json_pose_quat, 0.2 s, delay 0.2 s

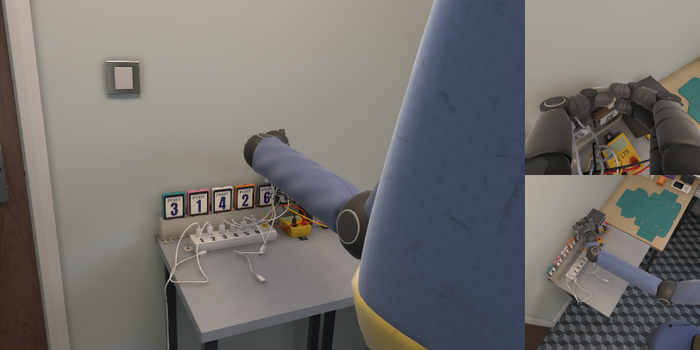R 958 -669 172, 45 -73 -52, -83 -56 7, 0, tips 0 -10 158, 15 4 158, -15 13 163. Base. Camera 47 349 602, 67 -67 -31, -70 -72 4
{"arm": {"position": [0.958, -0.669, 0.172], "rotation": [0.256, 0.777, -0.396, 0.418], "gripper": 0.000, "thumb": [0.000, -0.010, 0.158], "index": [0.015, 0.004, 0.158], "middle": [-0.015, 0.013, 0.163]}, "base": [0.000, 0.000, 0.000]}

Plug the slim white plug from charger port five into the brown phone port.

{"arm": {"position": [0.956, -0.667, 0.160], "rotation": [0.254, 0.778, -0.396, 0.416], "thumb": [0.000, -0.001, 0.152], "index": [0.015, 0.000, 0.156], "middle": [-0.015, 0.000, 0.155]}}
